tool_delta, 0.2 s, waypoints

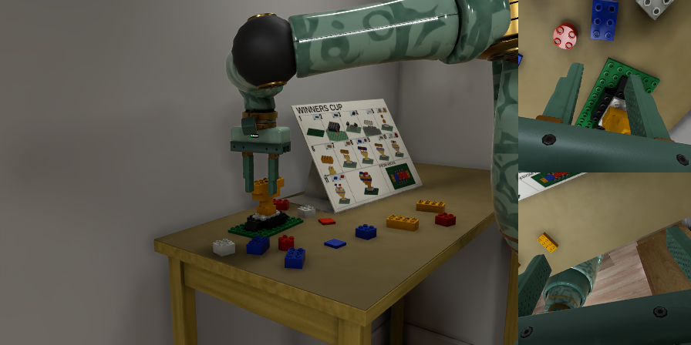R 535 -54 1380, 0 100 0, 81 0 58, 110. L -1 212 921, -1 100 1, -89 -1 46, 40. Base. Camera 1134, 0 19 98, 100 2 0

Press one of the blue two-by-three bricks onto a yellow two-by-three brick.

R500500500 L513490520500500497500 B500500500
